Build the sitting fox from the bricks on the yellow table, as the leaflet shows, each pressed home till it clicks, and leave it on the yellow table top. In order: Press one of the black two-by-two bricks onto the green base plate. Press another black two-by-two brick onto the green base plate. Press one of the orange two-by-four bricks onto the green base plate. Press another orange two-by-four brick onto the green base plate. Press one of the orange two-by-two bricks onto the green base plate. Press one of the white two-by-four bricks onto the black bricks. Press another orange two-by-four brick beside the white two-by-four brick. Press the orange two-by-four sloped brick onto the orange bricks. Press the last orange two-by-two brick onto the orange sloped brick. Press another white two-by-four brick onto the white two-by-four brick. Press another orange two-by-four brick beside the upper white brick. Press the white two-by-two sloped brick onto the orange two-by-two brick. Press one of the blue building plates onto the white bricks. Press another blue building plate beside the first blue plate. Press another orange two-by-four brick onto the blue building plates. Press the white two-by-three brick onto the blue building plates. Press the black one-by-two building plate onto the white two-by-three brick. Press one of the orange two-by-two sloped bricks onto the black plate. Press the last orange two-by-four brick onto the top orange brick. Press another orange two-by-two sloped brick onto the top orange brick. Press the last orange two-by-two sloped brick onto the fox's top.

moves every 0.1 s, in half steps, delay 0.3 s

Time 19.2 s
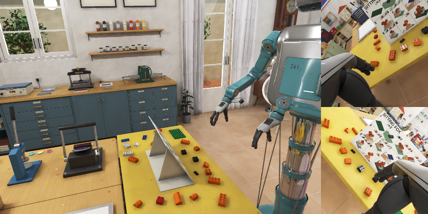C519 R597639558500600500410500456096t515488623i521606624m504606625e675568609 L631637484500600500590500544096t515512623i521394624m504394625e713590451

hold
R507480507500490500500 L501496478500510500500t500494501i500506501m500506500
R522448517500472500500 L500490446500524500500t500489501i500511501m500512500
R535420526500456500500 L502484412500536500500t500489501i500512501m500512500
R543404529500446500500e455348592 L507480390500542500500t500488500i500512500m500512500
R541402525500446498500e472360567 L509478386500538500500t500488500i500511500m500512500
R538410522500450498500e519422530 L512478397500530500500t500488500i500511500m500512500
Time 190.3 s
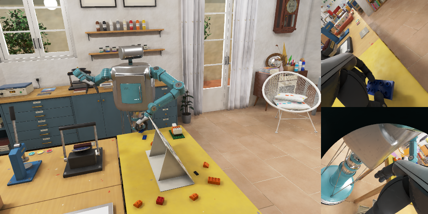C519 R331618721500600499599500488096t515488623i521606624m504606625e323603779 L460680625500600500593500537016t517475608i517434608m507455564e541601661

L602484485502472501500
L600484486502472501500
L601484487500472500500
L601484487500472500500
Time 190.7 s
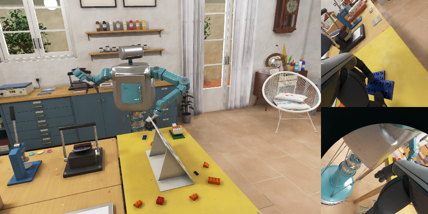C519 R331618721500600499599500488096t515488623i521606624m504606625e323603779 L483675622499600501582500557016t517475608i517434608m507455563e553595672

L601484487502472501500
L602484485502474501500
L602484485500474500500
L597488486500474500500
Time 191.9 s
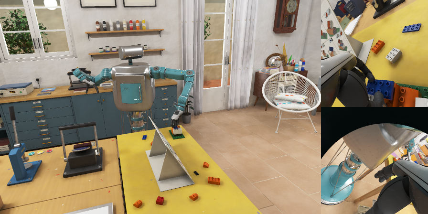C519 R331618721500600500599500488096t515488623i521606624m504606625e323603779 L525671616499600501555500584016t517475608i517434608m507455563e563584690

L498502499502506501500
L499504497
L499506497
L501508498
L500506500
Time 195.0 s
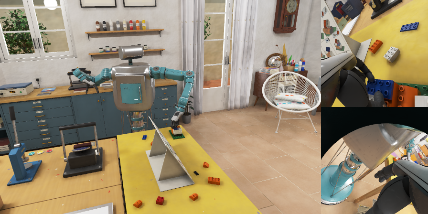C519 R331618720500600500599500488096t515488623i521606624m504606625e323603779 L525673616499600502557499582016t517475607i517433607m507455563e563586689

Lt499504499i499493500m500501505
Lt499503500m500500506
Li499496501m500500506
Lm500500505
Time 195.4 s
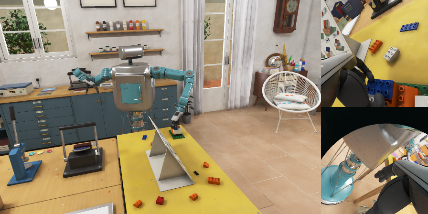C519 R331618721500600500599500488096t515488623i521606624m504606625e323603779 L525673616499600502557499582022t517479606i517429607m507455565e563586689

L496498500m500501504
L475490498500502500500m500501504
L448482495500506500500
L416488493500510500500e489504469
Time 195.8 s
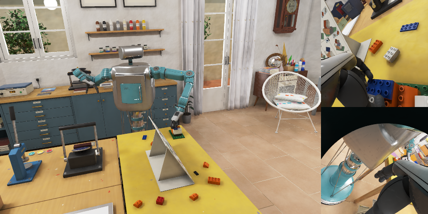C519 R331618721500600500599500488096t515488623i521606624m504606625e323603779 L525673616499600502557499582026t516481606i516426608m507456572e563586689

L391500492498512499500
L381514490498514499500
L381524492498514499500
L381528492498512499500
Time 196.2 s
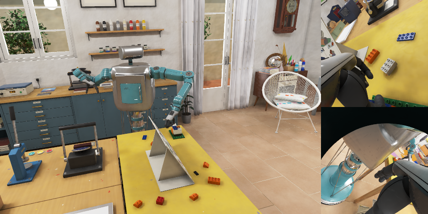C519 R331618721500600500599500488096t515488623i521606624m504606625e323603779 L509671615499600501562500578025t516481606i516425608m507456574e560587683

L381528492498512499500
L384530492500512500500
L388528492499512502500e437540443
L409522494497510501500
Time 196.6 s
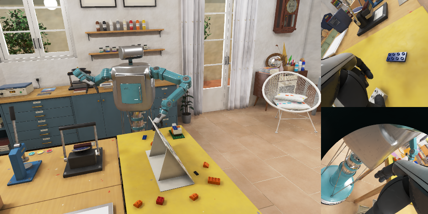C519 R331618721500600500599500488096t515488623i521606624m504606625e323603778 L484677613500600501569499572025t516481606i516425608m507456574e551596670

L431516496498508499500
L463508498
L488502500
hold
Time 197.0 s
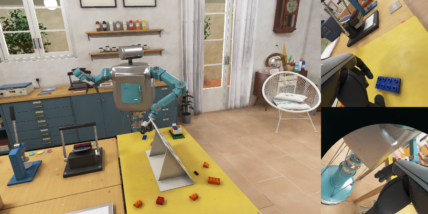C519 R331618720500600500599500488096t515488623i521606624m504606625e323603779 L464682612500600501574499567025t516481606i516425608m507456574e539604660

hold
hold
L500520500499500502500
L503538499
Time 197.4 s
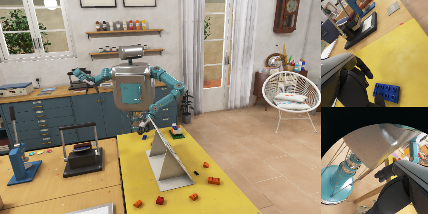C519 R331618721500600500599500488096t515488623i521606624m504606625e323603779 L462682612500600500575500566025t516481606i516425608m507456574e538604659

L503542499
L501534498
L499520502
hold
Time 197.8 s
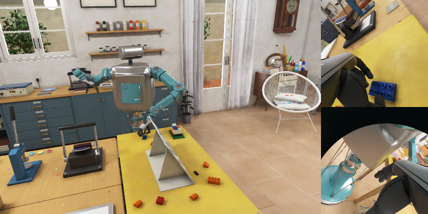C519 R331618720500600500599500488096t515488623i521606624m504606625e323603779 L463688611500600500575500566025t516481606i516425608m507456574e537607660

hold
Lt500498500i500503500
Lt501495500i501505500
hold
Li501505500
Li500505500
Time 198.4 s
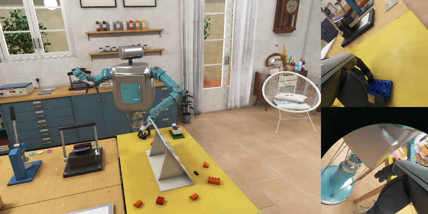C519 R331618721500600500599500488096t515488623i521606624m504606625e323603779 L463690611499600500575501566024t516480606i516427607m507456574e536609660

Lt501498500
Lt501497500i500499500
hold
L502502501t500498499i500503499m500500499
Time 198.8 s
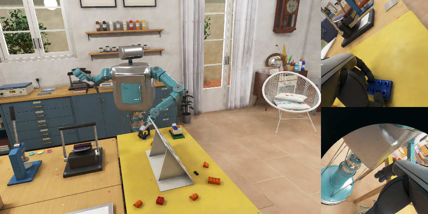C519 R331618721500600499599500488096t515488623i521606624m504606625e323603779 L463690612499600500575501566016t517476606i517432607m507456574e536608660

L500496500i500505499m500500497
L500488500
L500480500t500498499m500500497
L500478500t500497499i501505499m500500497
L500484500500502500500t500496499i501506499m500500497
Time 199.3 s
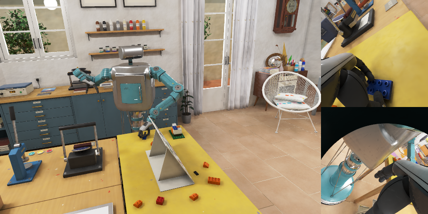C519 R331618720500600500599500488096t515488623i521606624m504606625e323603779 L463688612500600500575500566016t517475606i517433607m507456572e537608660

Lt500495499i501507498m500500497
hold
Lt500493497i501508496m500500498
Lt501492497i502509496m500500498
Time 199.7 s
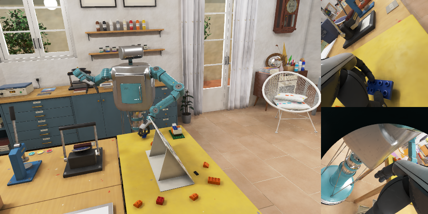C519 R331618721500600500599500488096t515488623i521606624m504606625e323603779 L463686612500600500575500566015t517475607i517433608m507456568e538606660

L507488500500498500500
L523468501t501491497i502510496m500499498
L547460504500494500500
L572464506500492500500t500490496i501511495m500499498
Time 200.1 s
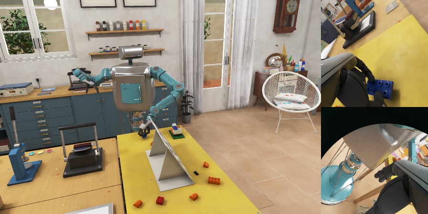C519 R331618720500600500599500488096t515488623i521606624m504606625e323603779 L463685612500600500575500566015t517475607i518433608m507456566e538606660

L590472508502490501500
L597476508502490501500
L599478509502490501500
L599478509502490501500
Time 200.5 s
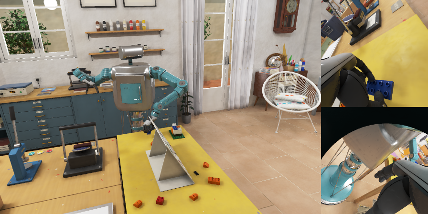C519 R331618721500600499599500488096t515488623i521606624m504606625e323603779 L477678613499600500571501570016t517475607i517433608m507455564e548599667

L599478509500488500500
L599480509500488500500
L599480509503490499500
L599480509503490499500
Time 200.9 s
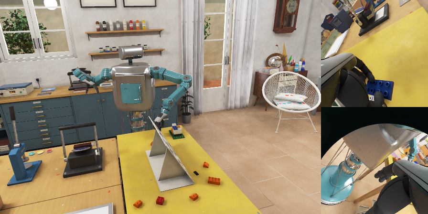C519 R331618720500600499599500488096t515488623i521606624m504606625e323603779 L498673615499600500566501575016t517475607i517433608m507455564e558591679

L599484509502490501500
L597490508500488500500
L586500508500490500500
L563510505500494500500
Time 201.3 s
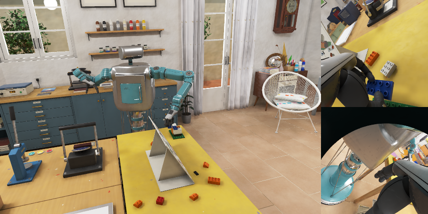C519 R331618721500600499599500488096t515488623i521606624m504606625e323603779 L519669617499600501560500580016t517475607i517433608m507455564e563584689

L538512503500496500500
L518508502
hold
L500500500
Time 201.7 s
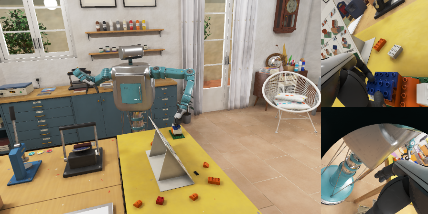C519 R331618720500600499599500488096t515488623i521606624m504606625e323603779 L532670618498600500555501584016t517475607i517433608m507455564e564582694

hold
hold
L498504499503502502500
L497508498505502503500
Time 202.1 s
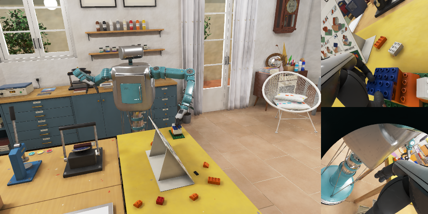C519 R331618721500600500599500488096t515488623i521606624m504606625e323603779 L533670618499600501555500584016t517475607i517433608m507455564e564582694

L498510499503502502500
L498508499
hold
L497502501
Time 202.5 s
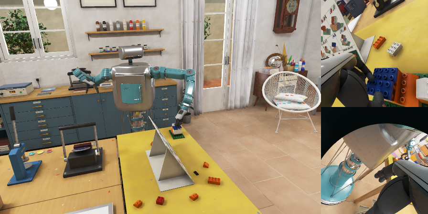C519 R331618720500600500599500488096t515488623i521606624m504606625e323603779 L533671618497600503556499583016t517475607i517433608m507455564e564583692

L498502499
L500504500
L500504500
L500504500
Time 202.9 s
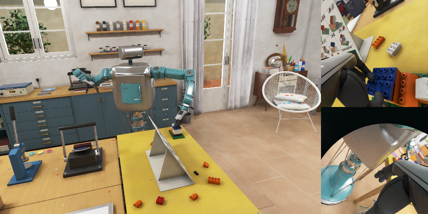C519 R331618721500600500599500488096t515488623i521606624m504606625e323603779 L532672618497600503556499583016t517475607i517433608m507455564e564584692

L500504500
hold
L500504500
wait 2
L500502500t501485493i503515493
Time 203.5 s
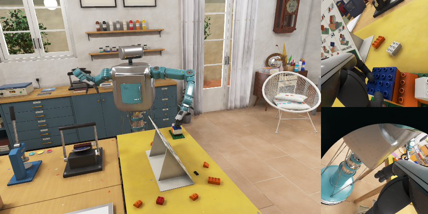C519 R331618721500600499599500488096t515488623i521606624m504606625e323603779 L532672618497600503556499583016t517475607i517433608m507455564e564584692

L498498499t500488495i502512495
Lt500496499i501504499
Lt500501500i500499500
Lt500502500
Lt500503500i500497500
Lt500505500i499494500m500501503
Li499493500m500501505
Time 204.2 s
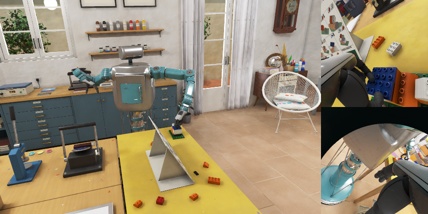C519 R331618721500600500599500488096t515488623i521606624m504606625e323603779 L532672618497600503556499583018t517477607i517432608m507455564e564584692

Lt500503499m500500506
Lm500500506
Lm500501505
Lm500501504
L502494501498500496500
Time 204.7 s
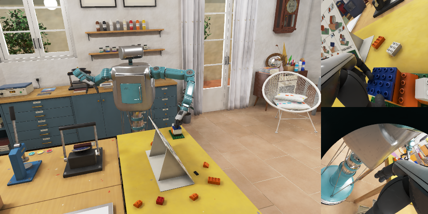C519 R331618721500600500599500488096t515488623i521606624m504606625e323603779 L532672618497600503556499583025t517481607i516426608m507456569e564584692

L501488503494498494500t500497500i500503500
L501490503t501492500i501509500
Lt501489500i501511500
Li501506500
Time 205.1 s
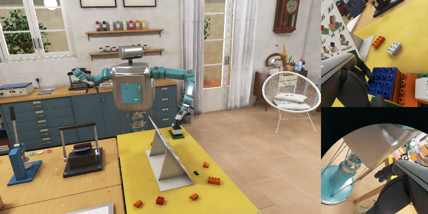C519 R331618720500600500599500488096t515488623i521606624m504606625e323603779 L533671618499600501555500583024t517481606i516426608m507457574e564583693

Lt500498500i500502499
Lt500502499i501505498m500500499
Lt499505500i500502500m499500500
Lt500498500
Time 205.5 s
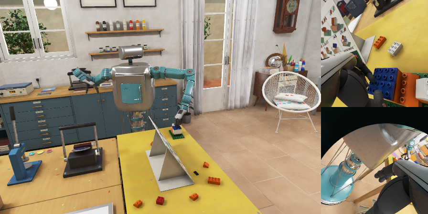C519 R331618720500600500599500488096t515488623i521606624m504606625e323603779 L533671618500600500555500583010t517471607i517435608m507457574e564583693

Lm500500501
hold
Lt501496498i501505498m500500499
L500504500t500499500i500500499m500499500
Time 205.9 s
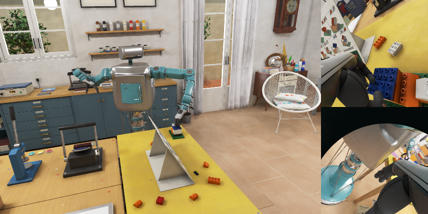C519 R331618720500600500599500488096t515488623i521606624m504606625e323603779 L533671618500600500555500583010t517472607i518437608m506457574e564583693

L500510500i500499500
L500516500m500500501
L500518500
L500522500
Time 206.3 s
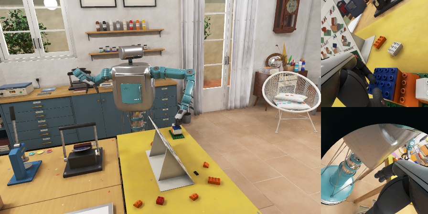C519 R331618721500600500599500488096t515488623i521606624m504606625e323603779 L532671618500600500555500583006t518469606i518439607m506456574e564583693

L500528500
L501528503i499498502
L501522503t500501502i499497503
hold
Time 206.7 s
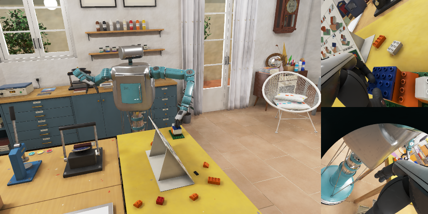C519 R331618721500600499599500488096t515488623i521606624m504606625e323603779 L532673617500600499555501584006t517468605i518439606m506457574e564584692

Li499496504
Lt501502504
L501514503i498495505
L501502503t500503504
L501486503
L501470503i498495504
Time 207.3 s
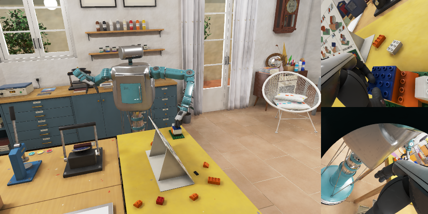C519 R331618721500600499599500488096t515488623i521606624m504606625e323603779 L532673617500600499555501584005t517468605i518439606m506457574e564584692

L500466500t500501500i499498501
L500478500t500499498i500502498
Li501503497
hold
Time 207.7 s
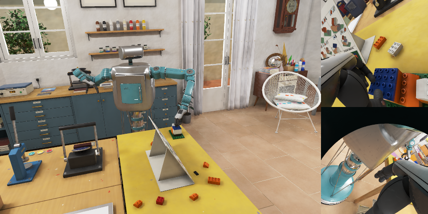C519 R331618721500600499599500488096t515488623i521606624m504606625e323603779 L532668618500600500555500583010t517471608i517434611m506457574e564582694

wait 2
Lt501502503i499496506m500500504
Lt500514514i499484515m499498519
Lt499530518i501468516m498478542
Lt498535513i502465508m498445545
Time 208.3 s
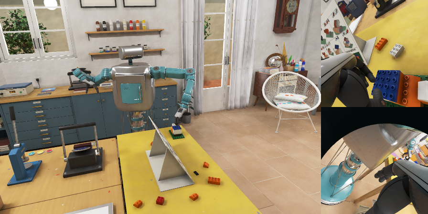C519 R331618721500600500599500488096t515488623i521606624m504606625e323603779 L532667618500600500555500583009t518470607i517435610m506457575e565582695

Lt498527504i505477501m499447529
Lt498515498m500464508
Lt499507498i502497499m500482499
Lm500490500
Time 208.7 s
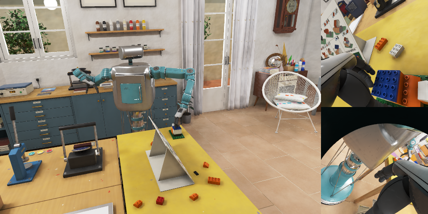C519 R331618721500600500599500488096t515488623i521606624m504606625e323603779 L532667618500600500555500583086t516506625i519397625m504412626e565582695

Li500499500m500494500
L495500497t500495501i500502500m500505500
L470496476500496500500t500489502i500508501m500512500
L439492451500492500500t500487501i500514501m500512500
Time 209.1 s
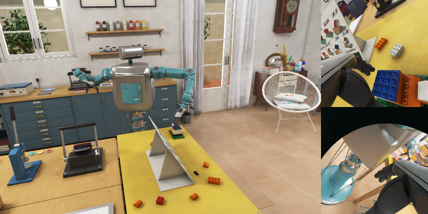C519 R331618721500600500599500488096t515488623i521606624m504606625e323603779 L532667618500600500555500583096t515512623i521396625m504394625e565582695

L412492429498488499500t500487500i500512500m500512500
L397498419498486499500t500490500i500510500m500512500
L392514416500484500500t500489500i500510500m500512500
L393528414500484500500t500488500i500511500m500512500
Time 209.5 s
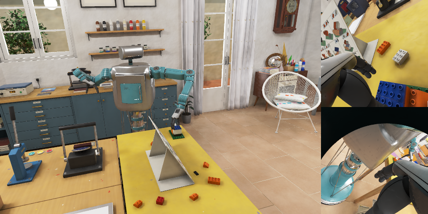C519 R331618721500600500599500488096t515488623i521606624m504606625e323603779 L521666609500600500551500586075t515498625i521409626m504407625e562585686

L394538417498484499500i500509500m500505500
L399542421498486499500t500497500m500504500e415548414
L415538436498488499500t500498500m500502500
L437528450498492499500t500497499i500504499m500503499
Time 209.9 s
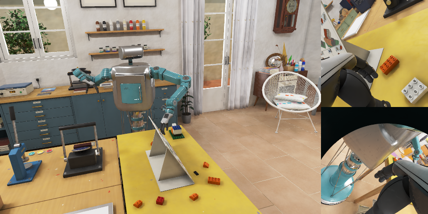C519 R331618720500600500599500488096t515488623i521606624m504606625e323603779 L499671591500600501541500591049t515485625i521422626m504421625e549596667

L465516473t500499500i500500499m500501500
L489508491500498500500i500499500
hold
hold
